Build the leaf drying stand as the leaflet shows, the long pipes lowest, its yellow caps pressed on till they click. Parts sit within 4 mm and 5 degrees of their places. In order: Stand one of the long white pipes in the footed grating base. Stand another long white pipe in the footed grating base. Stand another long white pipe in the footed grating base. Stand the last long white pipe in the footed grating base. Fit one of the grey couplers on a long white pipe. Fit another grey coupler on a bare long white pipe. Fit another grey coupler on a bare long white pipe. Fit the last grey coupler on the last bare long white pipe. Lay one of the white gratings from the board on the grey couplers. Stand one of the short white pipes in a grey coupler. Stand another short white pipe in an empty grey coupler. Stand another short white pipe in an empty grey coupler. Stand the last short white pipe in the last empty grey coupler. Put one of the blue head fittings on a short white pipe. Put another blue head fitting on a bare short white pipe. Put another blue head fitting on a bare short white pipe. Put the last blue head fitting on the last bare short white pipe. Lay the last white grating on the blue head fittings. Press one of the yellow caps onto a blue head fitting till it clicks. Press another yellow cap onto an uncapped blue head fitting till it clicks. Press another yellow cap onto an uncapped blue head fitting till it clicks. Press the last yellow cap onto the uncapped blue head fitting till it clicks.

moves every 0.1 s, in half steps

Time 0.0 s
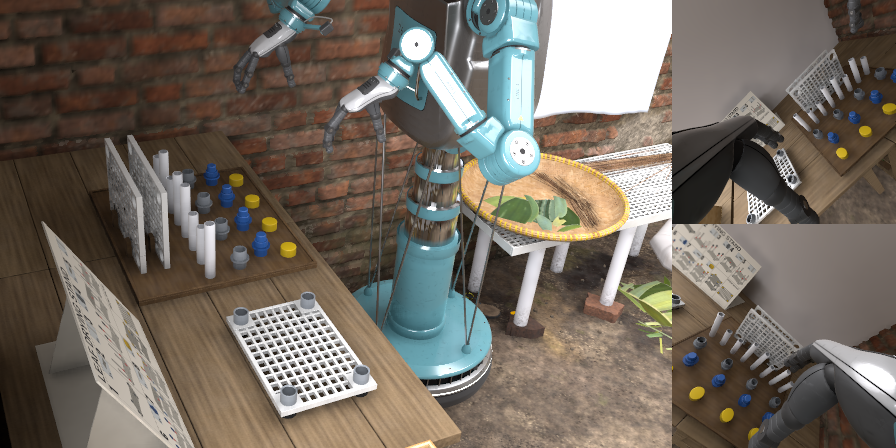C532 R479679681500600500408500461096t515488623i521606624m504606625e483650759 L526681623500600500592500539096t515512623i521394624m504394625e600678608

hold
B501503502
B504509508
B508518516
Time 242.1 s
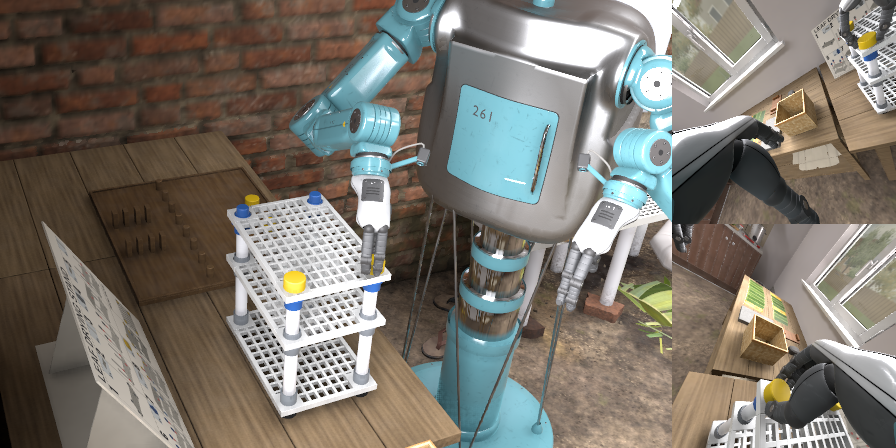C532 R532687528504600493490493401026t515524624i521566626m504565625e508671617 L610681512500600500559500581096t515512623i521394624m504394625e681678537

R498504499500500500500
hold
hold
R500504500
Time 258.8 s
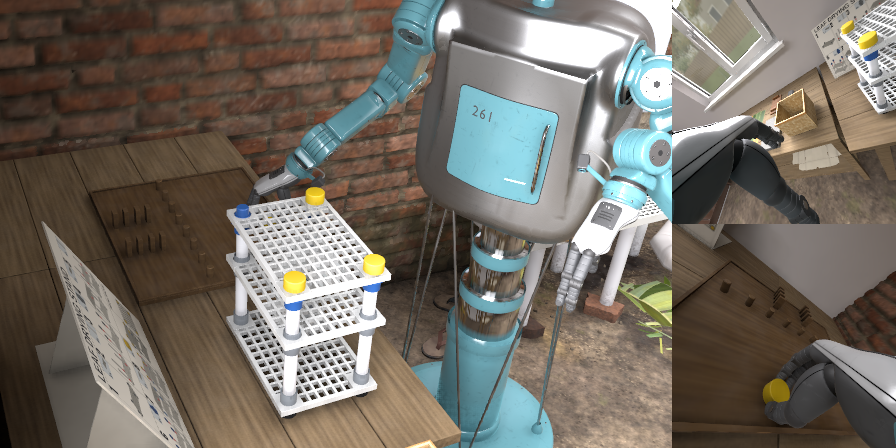C532 R484750656500600500400500502029t515524624i521569625m504567625e556680707 L610681511500600500559500581096t515512623i521394624m504394625e681678537

R490436472500490500500t500506499m500498500e467482516
R485416451500482500500i500495499e446482512
R478406430501476498500e426486504
R477402415499472497500t501507499e411490489
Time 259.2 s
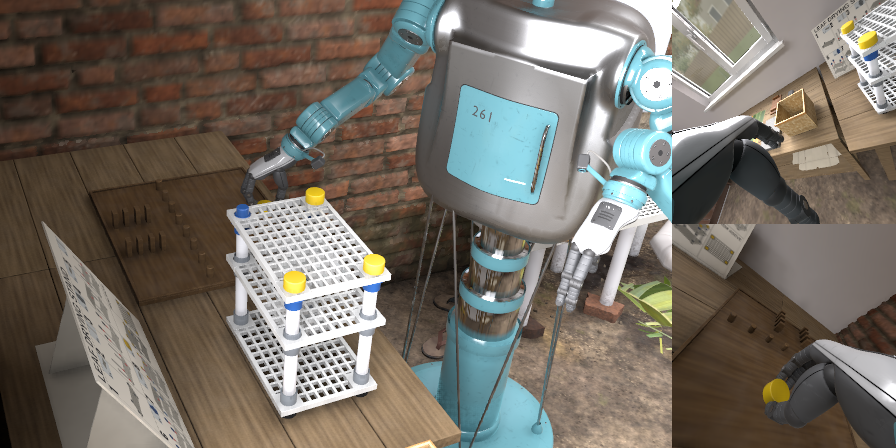C532 R481733646500600500400500490029t515524624i521568625m504567625e546677710 L610681511500600500559500581096t515512623i521394624m504394625e681678537

R475404410498470499500e400490479
R478406409498468499500i500495499e396486470
R479408407500466500500e394482460
R484406406500466500500t501508499e395476451
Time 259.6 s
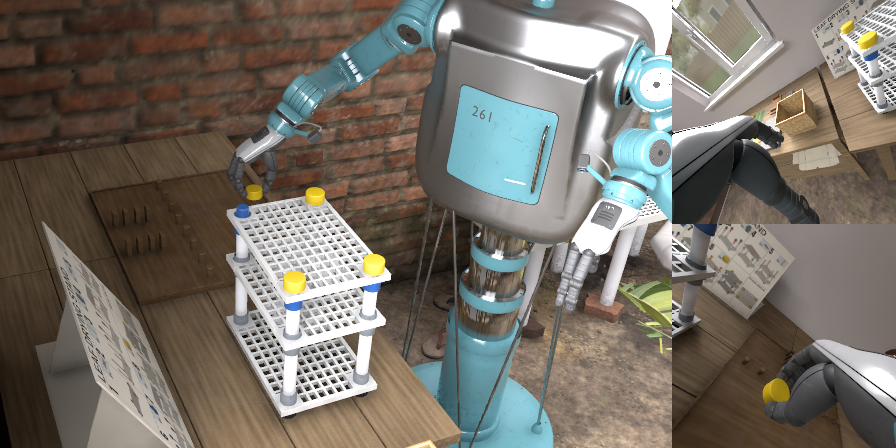C532 R476713627500600500405500467028t515524624i521568625m504567625e524674704 L610681511500600500559500581096t515512623i521394624m504394625e681678537

R489406406498466499500i500494499m500498499e397470443
R491408405498464499500
R495412402498464499500
R500416398498466499500
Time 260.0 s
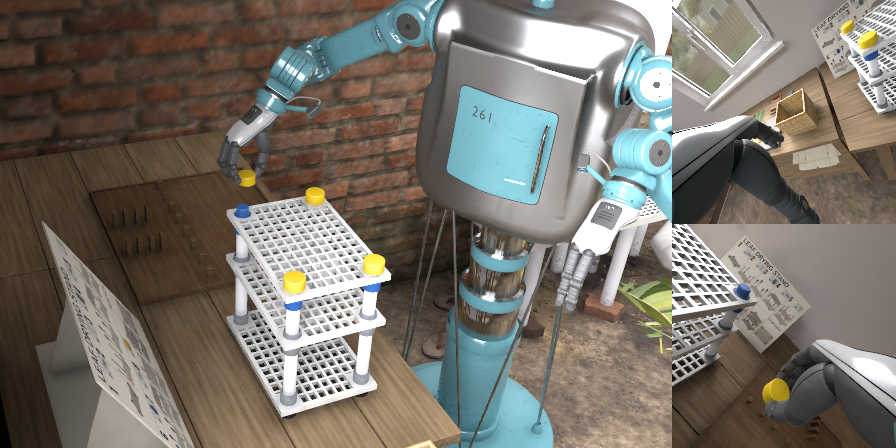C532 R474694607501600500417500444028t515524625i522568625m504567625e503666690 L610681511500600500559500581096t515512623i521394624m504394625e681678536

R503422395498468499500
R506432390496470498500
R508446382496472498500
R509464380498474499500
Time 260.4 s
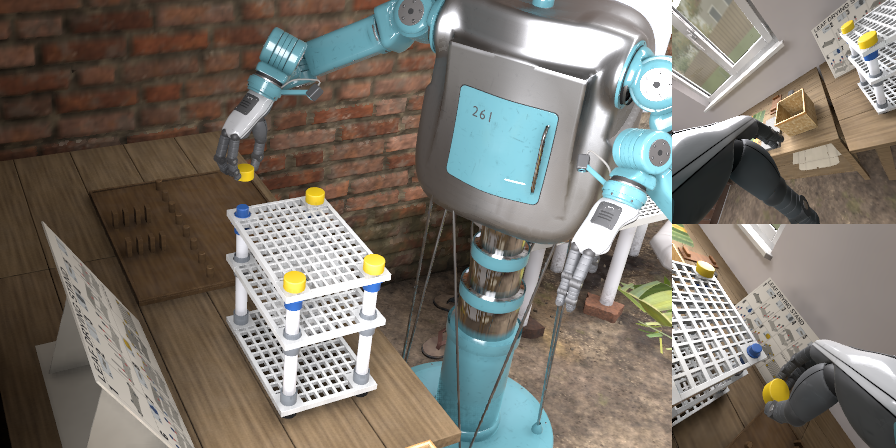C532 R475679584502600499431501427028t515524625i522568625m504567625e491664667 L610681511500600500559500581096t515512623i521394624m504394625e681678536

R507488388498480499500
R506508412497486501500
R502520449
R500522479497498501500
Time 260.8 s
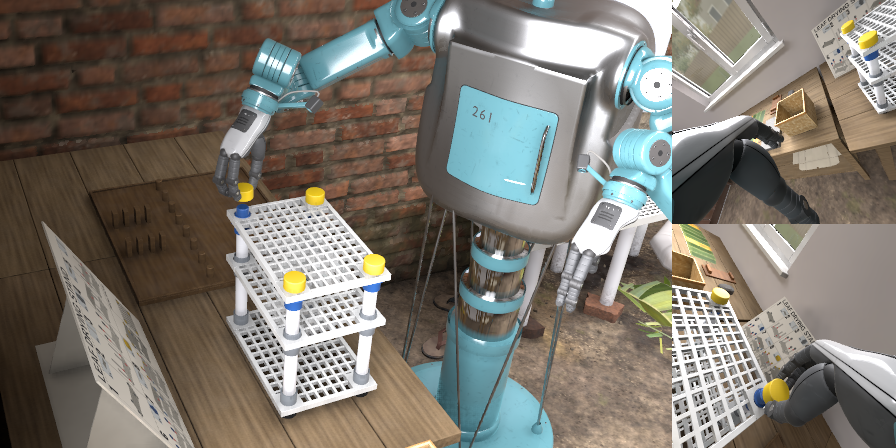C532 R476679565502600500440501420028t515524625i522568625m504567625e491665649 L610681511500600500559500581096t515512623i521394624m504394625e681678536

R500514496
hold
hold
hold
Rt500510497i499493498m501497499
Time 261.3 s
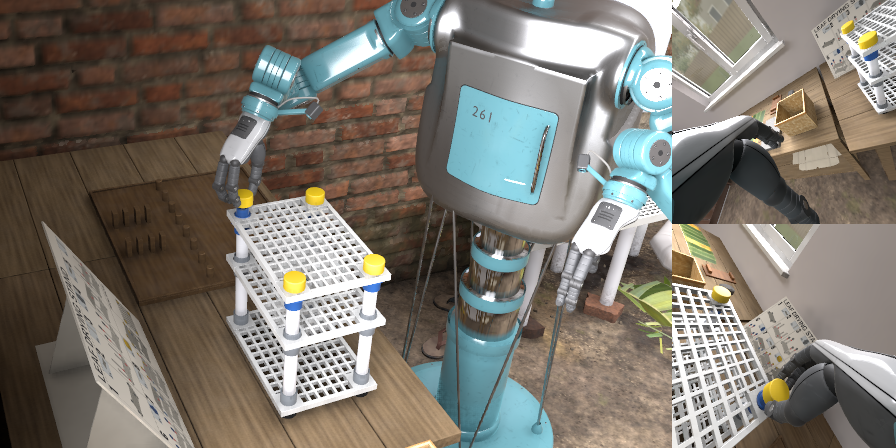C532 R476681565502600499440500420028t515524625i522568625m504567625e492666650 L610681511500600500559500581096t515512623i521394624m504394625e681678536

R500504500496500500500t501517495i499489497m501495498
R499508502489500499500t502524493i499484496m501493498
R499510502t502523493i499484495
R499512502t502523493m500492498
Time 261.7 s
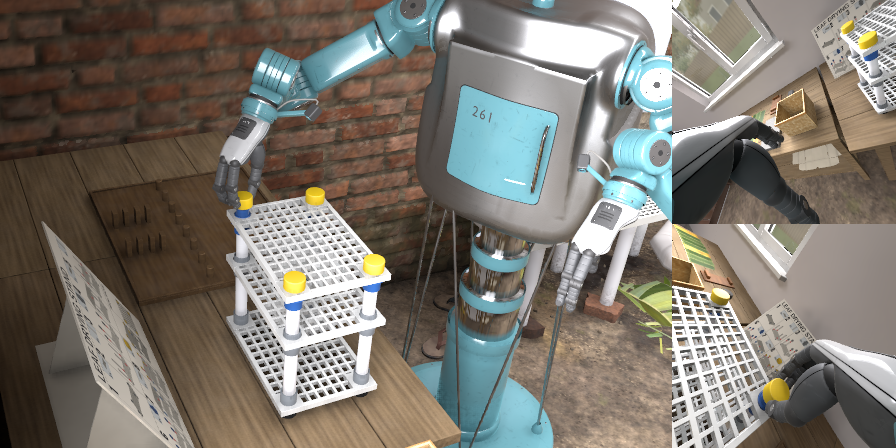C532 R476683565502600494440497420027t515525624i521568625m505567625e492668652 L610681511500600500559500581096t515512623i521394624m504394625e681678536

R500512500
R500512500
R500510500
R500510500
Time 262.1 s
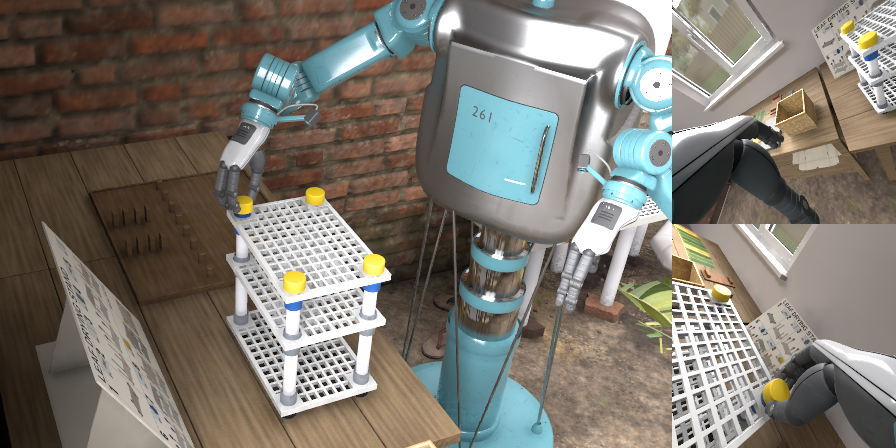C532 R476685565502600494440497420026t515525624i521568625m504566625e493669653 L610681511500600500559500581096t515512623i521394624m504394625e681678536

R500510500
R500512500
R500512500
R500510500
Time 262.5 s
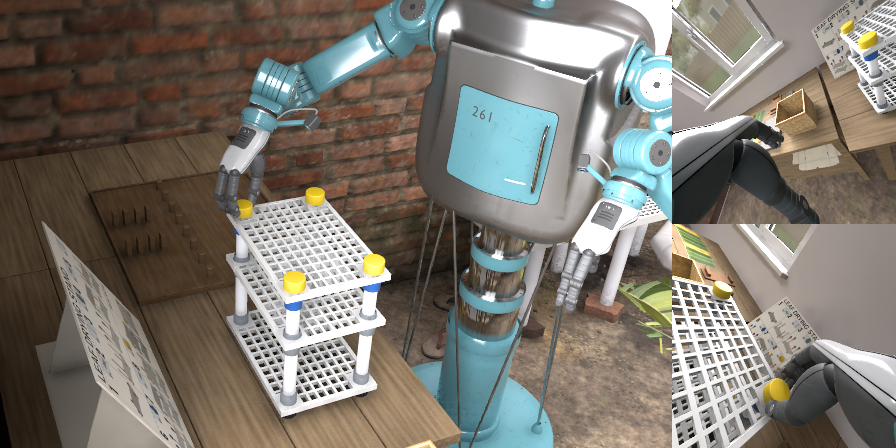C532 R476687565502600494440496420026t515525624i521568625m504566625e493669654 L610681511500600500559500581096t515512623i521394624m504394625e681678536

R500514500
R500518500
R500522500
R502524501
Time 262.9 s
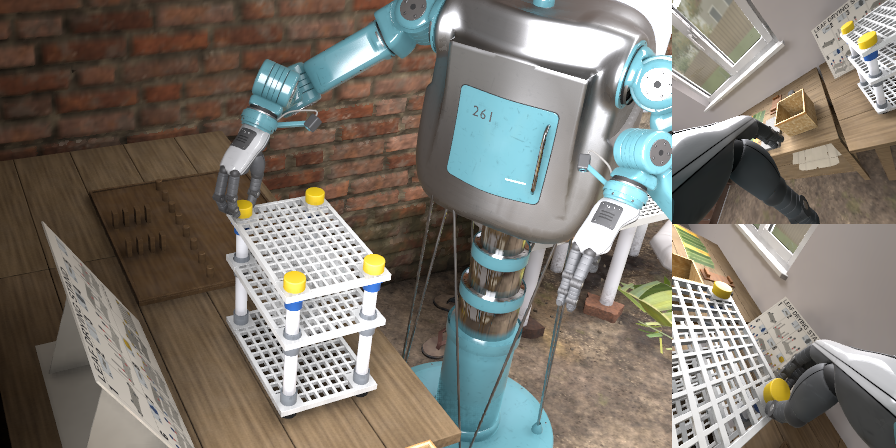C532 R475687565502600493440496420026t515525624i521567625m504566625e494670654 L610681511500600500559500581096t515512623i521394624m504394625e681678537

R502528501
R502530501
R498500499500500500500
R500500500501500498500
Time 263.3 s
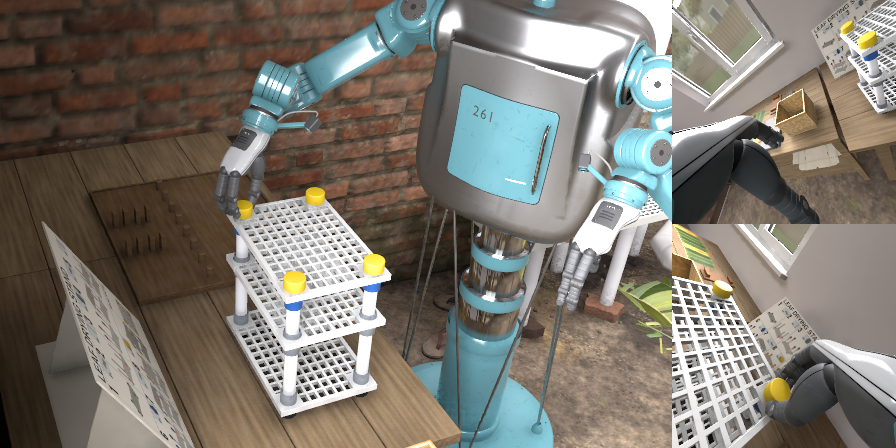C532 R476687565501600493440495420026t515525624i521567625m504566625e494670654 L610681512500600500559500581096t515512623i521394624m504394625e681678537

R498504499501500498500
hold
hold
R500504500
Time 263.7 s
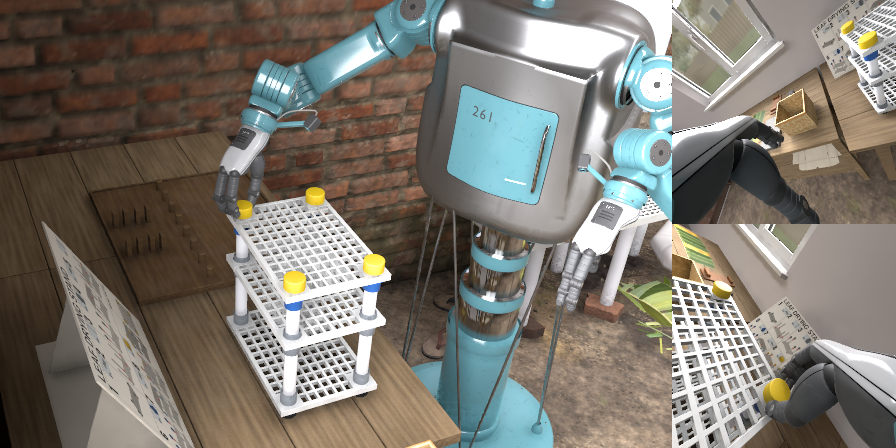C532 R475687565502600493440496420026t515525624i521567625m504565625e494670654 L610681511500600500559500581096t515512623i521394624m504394625e681678536

Rt501518495i500489497m500495498
R502502501t500506499i500496499m500498499
Rt500499500i500501500m500501500
Rt500499500m500501500
Rt500499500i500502500m500502500
Rt500498500i500502500m500502500
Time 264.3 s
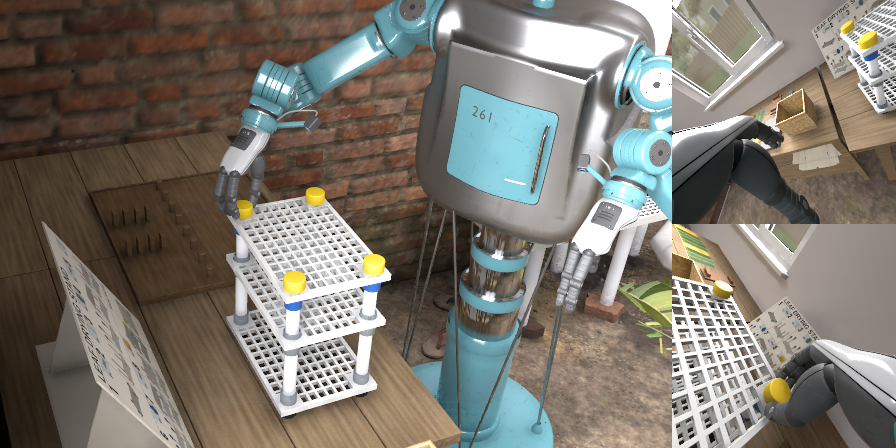C532 R476688565502600494440496420031t515522624i521570625m504568625e494670654 L610681511500600500559500581096t515512623i521394624m504394625e681678536

R500500500t500495500i500506500m500508500
R500496500t500489500i500511500m500512500
R500492500t500488500i500512500m500514500
R500484500
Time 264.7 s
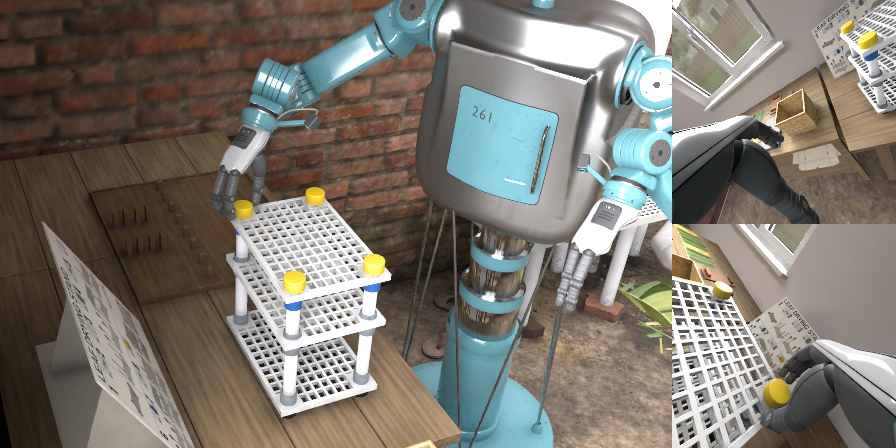C532 R476687565502600494440496420055t515511624i521582625m504581625e494669654 L610681511500600500559500581096t515512623i521394624m504394625e681678536

R498474504t500496500i500504500
R497462519503502499500
R496454538503506499500
R494462571502508501500
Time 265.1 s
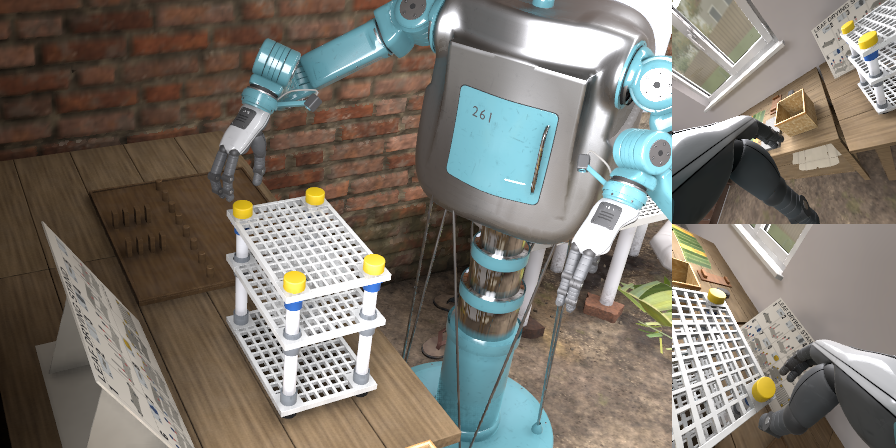C532 R475678570502600494438497422060t515509624i521584625m504584625e492666655 L610681511500600500559500581096t515512623i521394624m504394625e681678536

R491478599504512500500
R488500616506514501500
R490516621506516501500
R496530614504514500500e538494613
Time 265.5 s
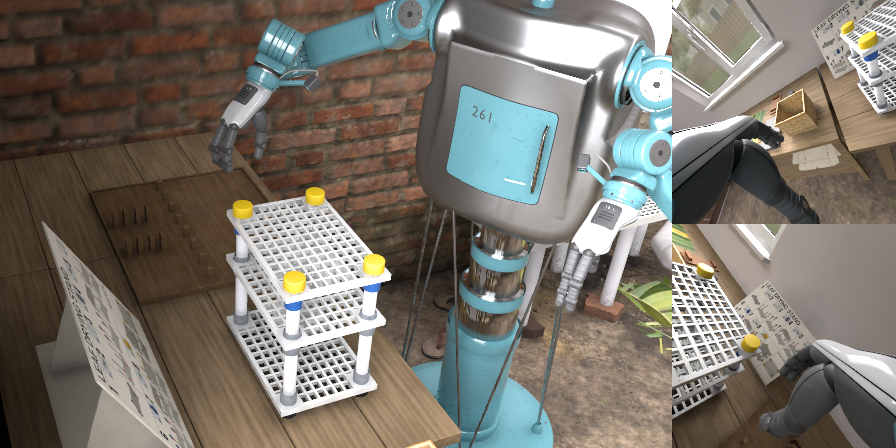C532 R473679595501600498430499429060t515509624i521584625m504584625e492661678 L610681511500600500559500581096t515512623i521394624m504394625e681678537

R500540606504514500500e564538584
R501552593505512498500e574552566
R501558580506510501500e571542558
R500552552
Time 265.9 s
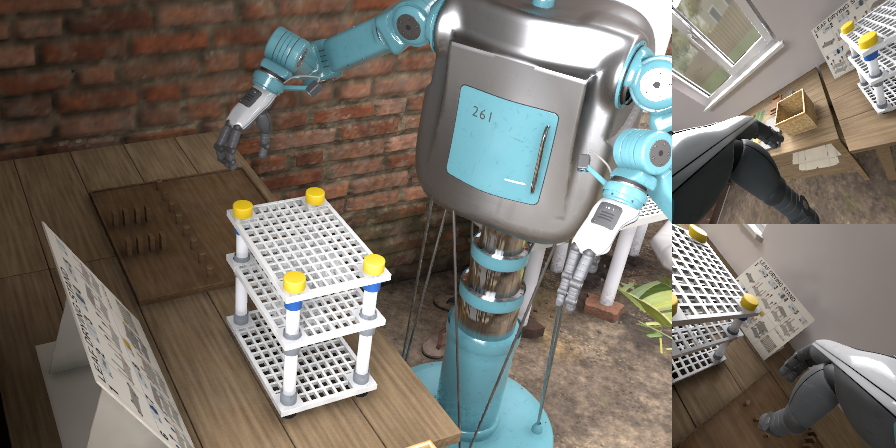C532 R474690613500600500425500434060t515509624i521584625m504584625e507669693 L610681511500600500559500581096t515512623i521394624m504394625e681678537

R500538525
R501522507
hold
R500502500
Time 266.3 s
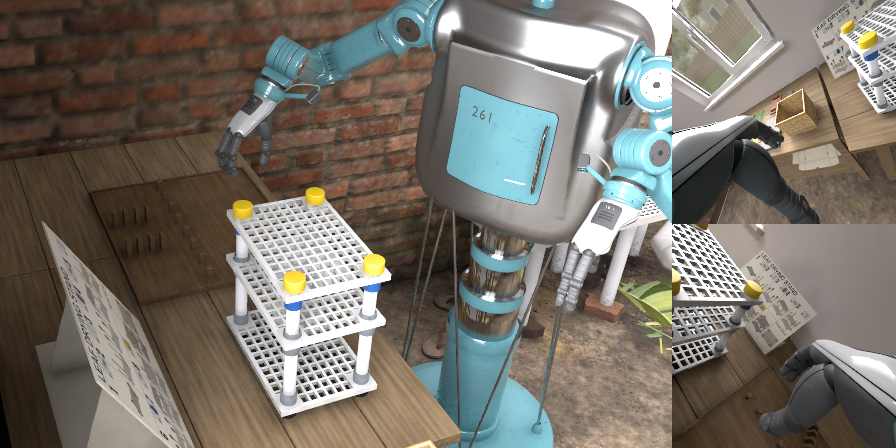C532 R474693615500600501425500434060t515509624i521584625m504584625e512671696 L610681511500600500559500581096t515512623i521394624m504394625e681678536

hold
hold
hold
hold
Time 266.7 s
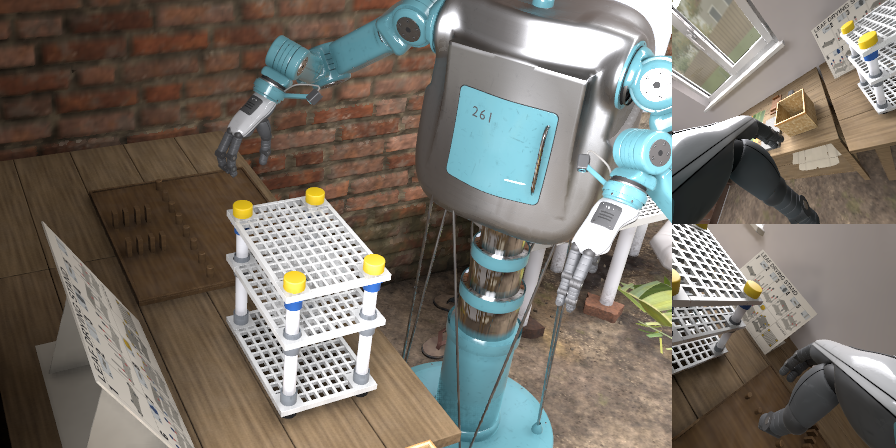C532 R474693615500600501425501434060t515509624i521584625m504584625e511671696 L610681511500600500559500581096t515512623i521394624m504394625e681678536

hold
hold
hold
hold
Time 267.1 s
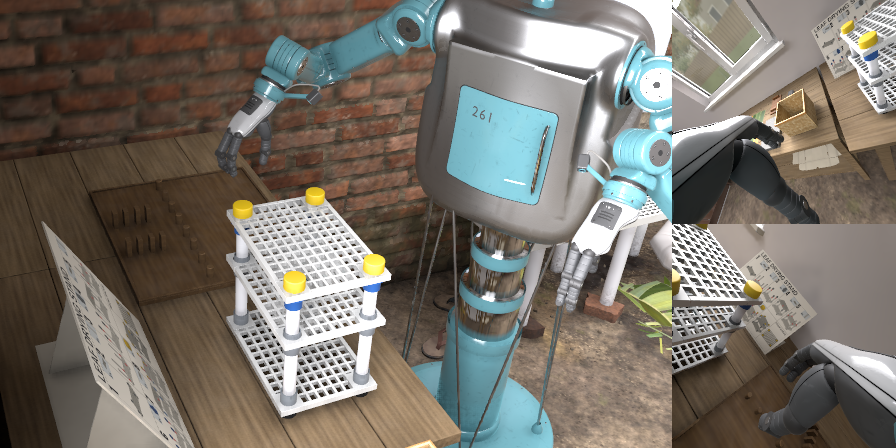C532 R474693615500600501425501434060t515509624i521584625m504584625e511671696 L610681511500600500559500581096t515512623i521394624m504394625e681678536

done
